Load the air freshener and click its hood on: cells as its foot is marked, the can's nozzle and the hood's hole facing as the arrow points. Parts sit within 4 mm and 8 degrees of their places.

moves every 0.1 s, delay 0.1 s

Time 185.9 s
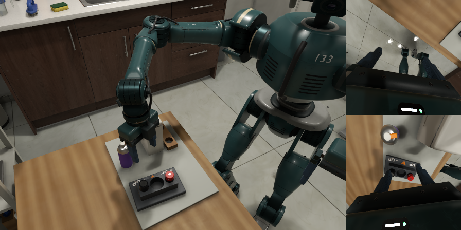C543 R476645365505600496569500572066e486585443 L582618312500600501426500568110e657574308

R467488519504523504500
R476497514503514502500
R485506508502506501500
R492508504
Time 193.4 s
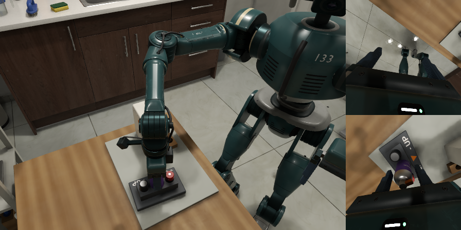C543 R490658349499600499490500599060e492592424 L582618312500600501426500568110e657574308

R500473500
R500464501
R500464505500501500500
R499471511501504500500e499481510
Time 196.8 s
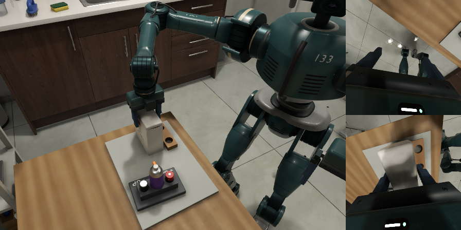C543 R479650400500600500589500546069e486587474 L582618312500600501426500568110e657574308

hold
hold
hold
hold
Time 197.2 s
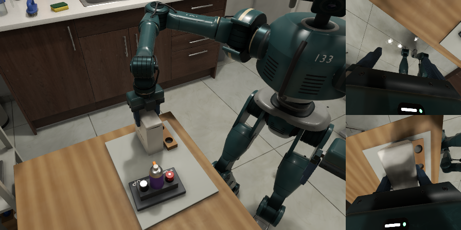C543 R479650400500600500589500546058e486587474 L582618312500600501426500568110e657574308

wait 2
R500493500
R500484499500499500500
R501470495500493500500
R502460490500486500500e501484492
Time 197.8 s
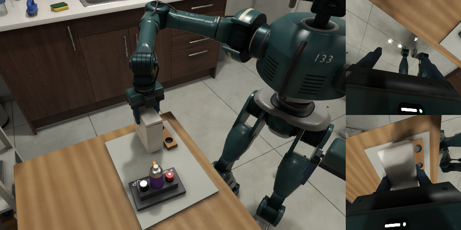C543 R479646399500600500588500547058e486586474 L582618312500600501426500568110e657574308

R503459484500478500500e500483484
R505464478500471500500e500484478
R506470473500468500500e500486472
R506474469500468500500e501487469
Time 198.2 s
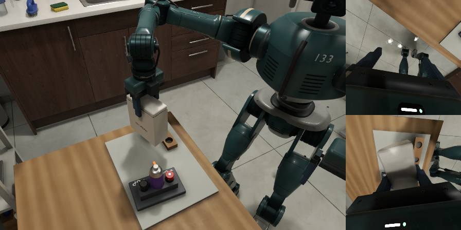C543 R481630392500600500566500575058e486580468 L582618312500600501426500568110e657574308

R506478466500469500500e502488466
R507481464500469500500
R508483463500469500500
R508485463500469500500
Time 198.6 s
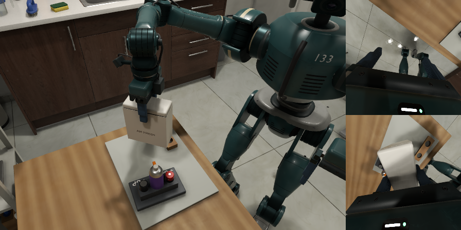C543 R484620377500600500525500597058e487575454 L582618312500600501426500568110e657574308

R507485463500468500500
R507485462500469501500
R508486461500472501500
R508487461499476500500
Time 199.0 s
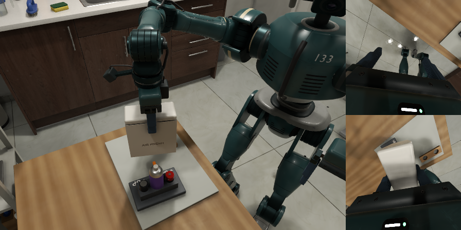C543 R487613359500600501475499597058e492572432 L582618312500600501426500568110e657574308

R506496469499485500500
R504505480499493501500
R502507490
R500504497500500500500
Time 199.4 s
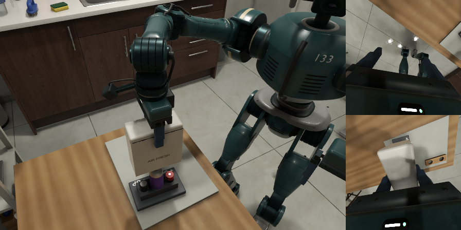C543 R489614349499600500461500592058e496572423 L582618312500600501426500568110e657574308

hold
hold
R500500500
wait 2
R500505500
R500512499
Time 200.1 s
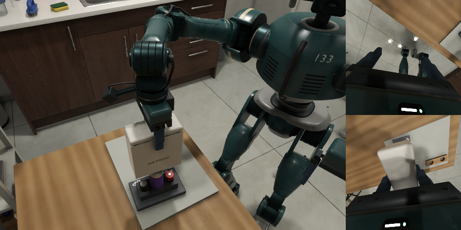C543 R489614349500600500461500592058e497573423 L582618312500600501426500568110e657574308

R500522499
R500530500
R500535500e495511503
R499535500e495513503
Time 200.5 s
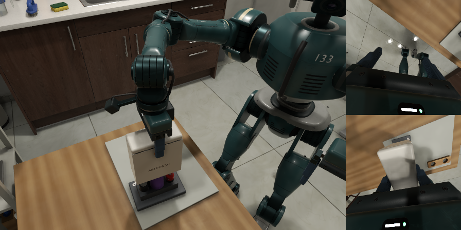C543 R489623349499600500461500592058e495577423 L582618312500600501426500568110e657574308

R500531500e496513501
R500525500
R500515500
R500506500
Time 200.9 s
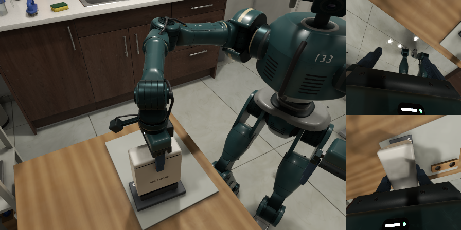C543 R489637349500600500461500592058e493582424 L582618312500600501426500568110e657575308

hold
hold
hold
R500500500
R500503501
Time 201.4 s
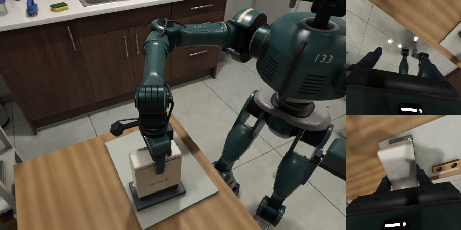C543 R489638349500600500461500592058e493583424 L582618312500600501426500568110e657574308

R500505501
R500505501
R500505500500499500500
R500505500
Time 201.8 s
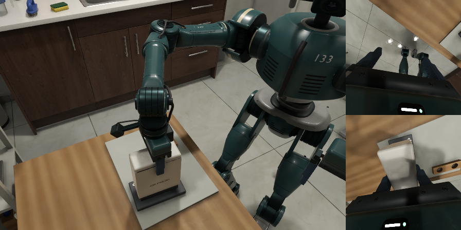C543 R489640349500600500461500592058e493583424 L582618312500600501426500568110e657574308

R500505500
R501505500
R500505500
R500505500
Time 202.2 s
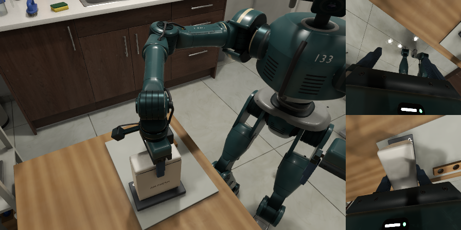C543 R490643349500600500461500592058e493585424 L582618312500600501426500568110e657574308

R500505500
R500505500
R500505500
R500505500
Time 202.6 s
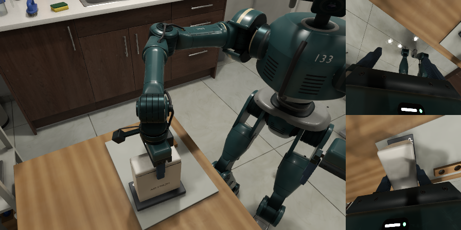C543 R490645349500600500461500592058e492586424 L582618312500600501426500568110e657574308

R500505500
R500505500
R500507500
R500509500
R500511500
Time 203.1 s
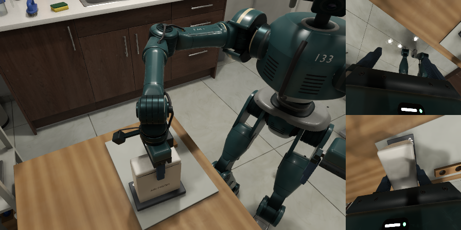C543 R490646349500600500461500592058e492586424 L583618313500600501426500568110e657574308

R499514500
R499516500
R500517500
R500518500
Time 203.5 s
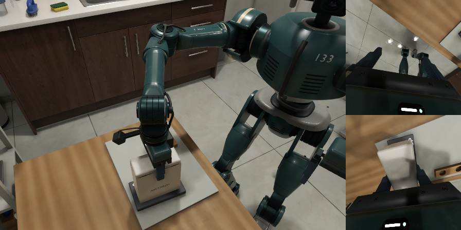C543 R490646349499600499461500592058e492587424 L583618313500600501426500568110e657574308

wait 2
R500519500
R500520500
R500522500
R500524500
hold
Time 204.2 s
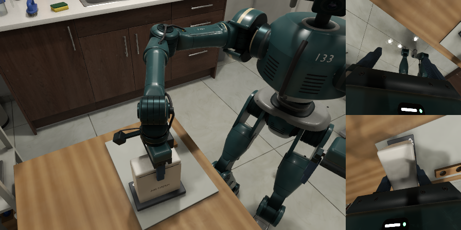C543 R489647349499600499461500592058e492587424 L583618313500600501426500568110e657574308

R500521501
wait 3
R500522501
R500523501
R500524501
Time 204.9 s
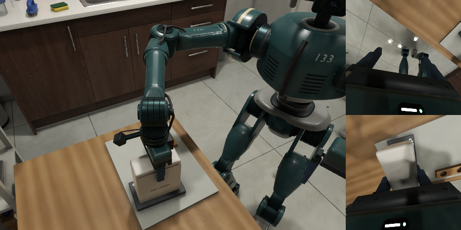C543 R489648349499600499461500592058e492588424 L583618313500600501426500568110e657574308

R500524501
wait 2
R500517501
R500510501
R500505501
R500501501
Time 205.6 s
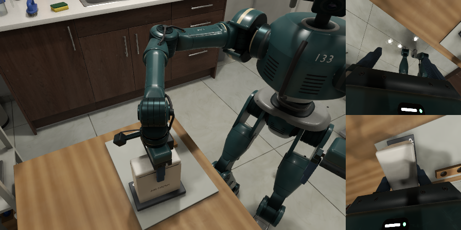C543 R489648349499600499461500592058e492587424 L583618313500600501426500568110e657575308

R500499501
R501497500
R501498500
hold
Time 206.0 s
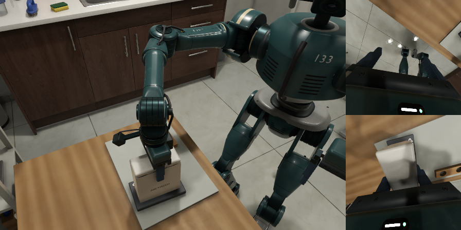C543 R489647349499600500461500592058e492587424 L582618312500600501426500568110e657574308

hold
hold
R501493500
R501486500
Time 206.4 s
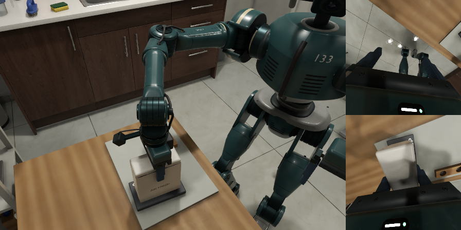C543 R489647349499600500461500592058e492587424 L582618312500600501426500568110e657574308

R500480500
R500479500
R501485500
R501494500
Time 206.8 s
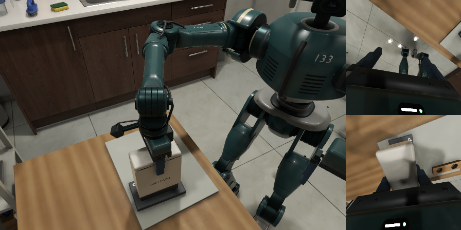C543 R489639349500600500461500592058e493584424 L582618312500600501426500568110e657574308

R500499500
hold
hold
hold
R500492500
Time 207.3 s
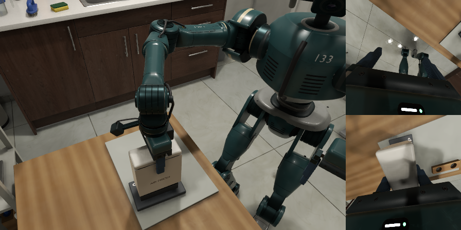C543 R490639349500600500461500592058e493583424 L582618312500600501426500568110e657574308

R500482501
R500468500
R500459500500501501500
R500460500
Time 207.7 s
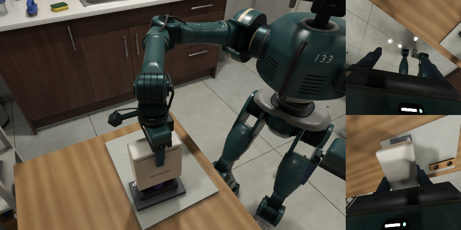C543 R489629349500600500461500592058e494580424 L582618312500600501426500568110e657574308

R500467500500502501500
R500480500500509500500
R500490500500520500500e503492500
R500496501500534500500e502493500
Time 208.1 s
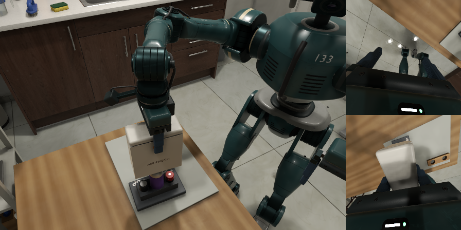C543 R489617349499600500470500595058e496574423 L582618312500600501426500568110e657574308

R500496501500544500500e503493499
R500496500500550500500e503494499
R500496500500552500500
R500496500500554500500
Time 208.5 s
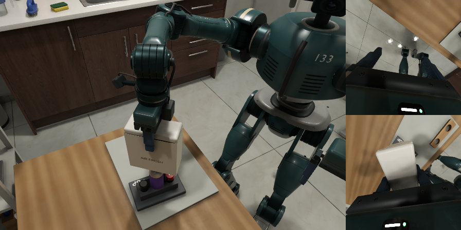C543 R489615349499600501535499594058e497571423 L582618312500600501426500568110e657574308

R500498500500554500500
R500498500500554500500
R500499500500554500500
R500500500500554500500
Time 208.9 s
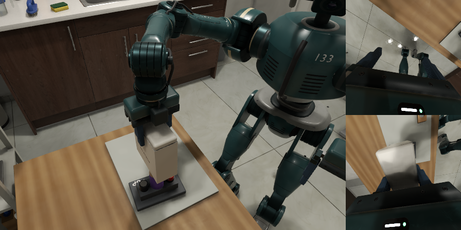C543 R489614349500600502592499540058e498569422 L582618312500600501426500568110e657574308

R500500500500554500500e503493502
R500500500500554501500
R501501500500553501500
R501502500500553500500
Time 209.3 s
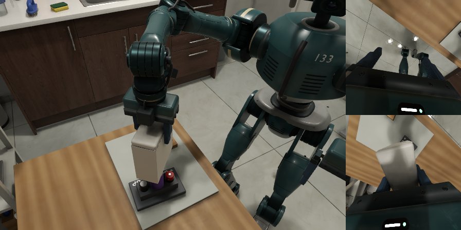C543 R489615349501600502593500462058e499567423 L583618312500600501426500568110e657574308

R499503500500550500500
R499503500500542500500
R500503500500531500500
R500502500500518500500
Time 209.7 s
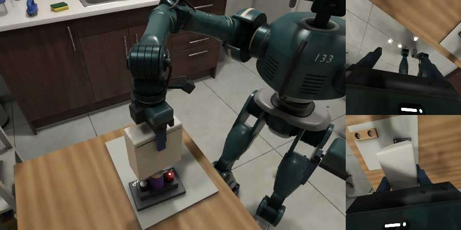C543 R489616349502600501545500411058e499566423 L582618312500600501426500568110e657574308

R500501500500507500500
hold
hold
R500500500500500500500
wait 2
R500505500
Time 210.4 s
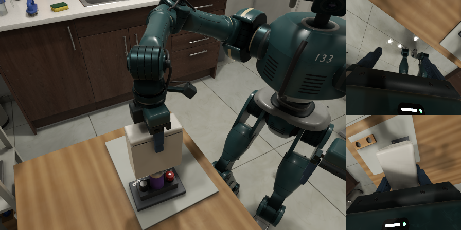C543 R489617349502600501539500408058e499566423 L582618312500600501426500568110e657574308

R500512500
R500522500
R500529500
R500533500
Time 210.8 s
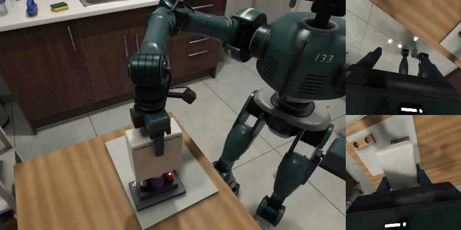C543 R489622349502600501539500408058e498568424 L582618312500600501426500568110e657574308

R500534500
R500531500
R500524500
R500515500
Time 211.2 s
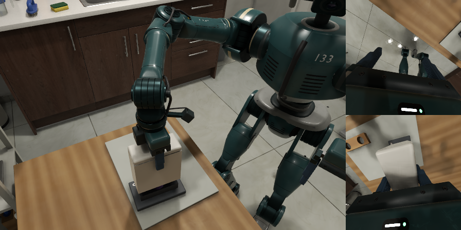C543 R489636349502600501539500408058e495574424 L582618312500600501426500568110e657574308

R500506500e500501499
Re501498499
R500499499
hold
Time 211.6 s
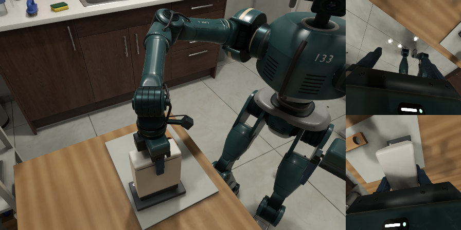C543 R489640349502600501539500408058e495575423 L582618312500600501426500568110e657574308

R500500500
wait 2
R500501500
R500503501500501499500
R500505501
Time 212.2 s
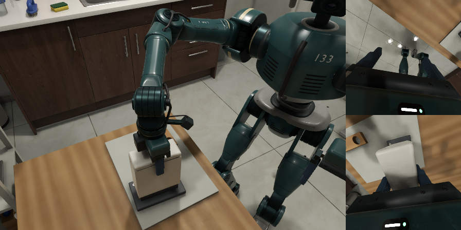C543 R489640349502600501539500408058e495576423 L582618312500600501426500568110e657574308

R500505500
R501504500
R501504500
R500505500
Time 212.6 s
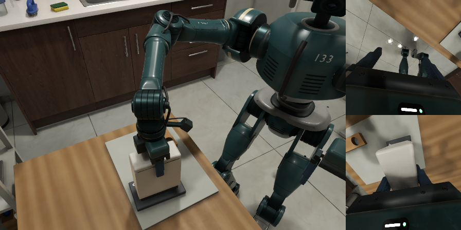C543 R490643349503600501539499408058e495577423 L582618312500600501426500568110e657574308

R499505500
R499505500
R500505500
R500505500
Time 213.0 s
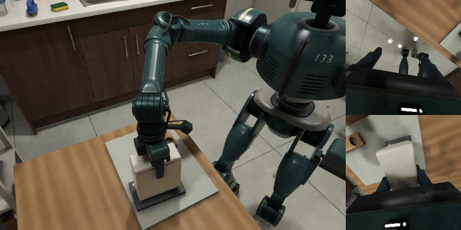C543 R489645349503600500539499408058e495578423 L582618312500600501426500568110e657574308

R500504500
R500504500
R500505500
R500505500
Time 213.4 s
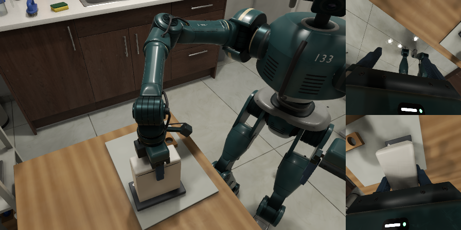C543 R489647349503600501539500408058e494579423 L582618312500600501426500568110e657574308

R500505500
R500506500
R500508500
R500511500
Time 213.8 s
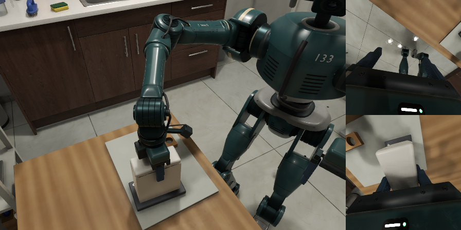C543 R489648349502600501539500408058e495579423 L583618313500600501426500568110e657574308

R500513500
R500515500
R500516500
R500517500
